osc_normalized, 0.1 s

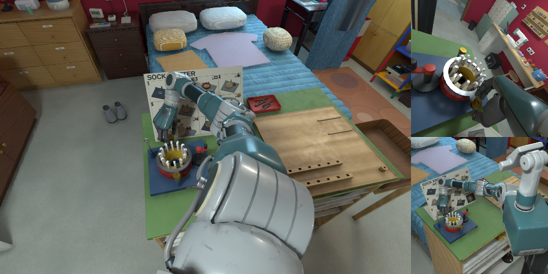R 402 -535 99, 2 0 -100, 16 99 1, 30, tips 15 24 124, 24 69 125, 6 70 125, -10 42 63, -22 40 57. Base. Head -70 50. Camera 81 -79 741, 22 -60 -77, -94 -34 0

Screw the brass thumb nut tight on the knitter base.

[-0.003, -0.001, 0.001, 0.000, 0.000, 0.000, 0.37, 0.000, 0.000, 0.000, 0.000, 0.000, 0.000, 0.000, 0.000, 0.000, 0.000, 0.000, 0.000, 0.000, 0.000, 0.000, 0.000, 0.000, 0.000, 0.000, 0.000]
